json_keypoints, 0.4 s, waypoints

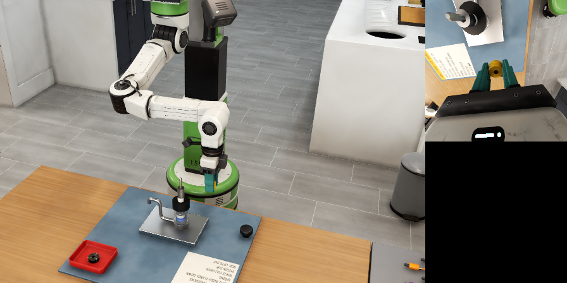R 779 325 191, 0 0 -100, -100 -4 0, 29. Base. Camera 1951 704 1078, -82 -27 -51, -32 95 2
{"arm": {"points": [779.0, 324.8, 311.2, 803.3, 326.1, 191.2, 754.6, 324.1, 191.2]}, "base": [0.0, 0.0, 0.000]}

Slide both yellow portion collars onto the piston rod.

{"arm": {"points": [811.7, 257.9, 360.9, 822.1, 257.7, 240.9, 802.1, 256.9, 240.8]}, "base": [0.0, 0.1, 0.000]}
